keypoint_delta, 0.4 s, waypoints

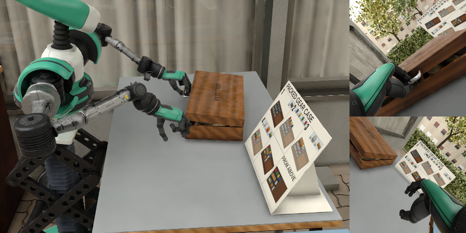R -23 716 1246, 11 99 3, 95 -11 28, 46, tips 15 16 124, 24 77 126, 7 77 125, -10 40 66, -21 39 59. L 28 784 1722, 45 89 -6, -88 45 12, 0, tips 16 -40 124, 23 -51 125, 5 -47 124, -10 -43 56, -22 -42 51. Base. Camera 1702, -1 46 89, 100 3 0

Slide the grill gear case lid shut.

R500500500496501499505500501t500499500i500500500r500500500l499500500 L500507501496502500504498499t502479491i498509496m500507496r500500502l501501502 B500500500
